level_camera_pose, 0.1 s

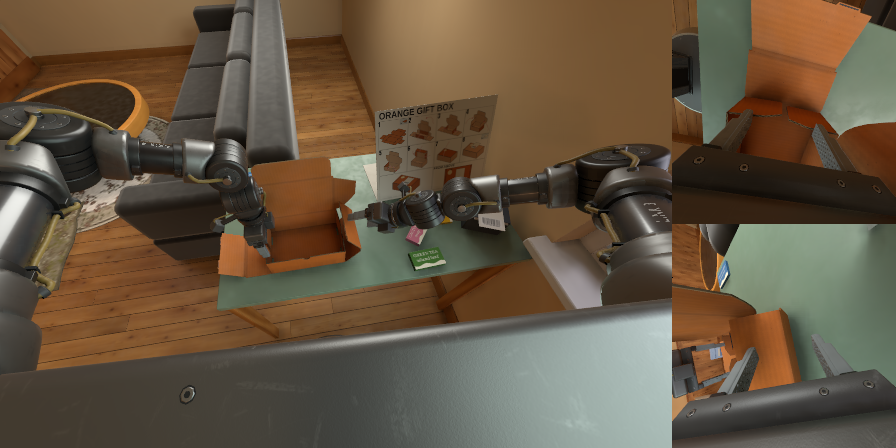R 76 614 396, -65 70 30, 75 65 13, 75. L -208 622 336, 0 100 1, -17 -1 98, 84. Base. Head -6 58. Camera 707, 0 85 53, 100 0 0
R519653349435570530575565513075 L448655334500600501483499598084 B500500500 E500500

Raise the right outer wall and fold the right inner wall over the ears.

R509653348435570530575564513075 L447658334500600500483500598084
